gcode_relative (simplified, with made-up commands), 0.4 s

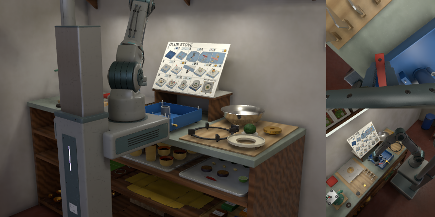R 427 329 116, 0 0 -100, 84 -55 0, 17. Base. Camera -862 -1010 508, 73 65 -23, 66 -75 0

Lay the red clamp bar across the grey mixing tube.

G91 G1 X8.8 Y-99.8 Z-3.2 A0.4 B0.1 C27.1 S0.5
